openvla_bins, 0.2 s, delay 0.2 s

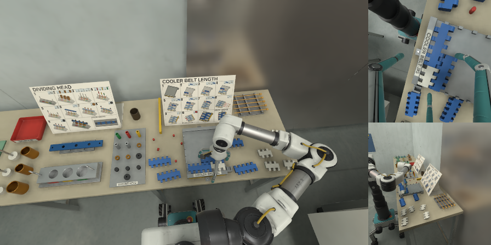R 154 227 948, -2 59 81, 11 -80 59, 156, tips 0 -85 199, 73 42 199, -73 42 200. Base. Head -6 60. Camera 995, 0 -49 -87

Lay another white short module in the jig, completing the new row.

162 129 126 126 129 129 182 128 133 128 123 126 128 132 125 128 128 128 128 128 128
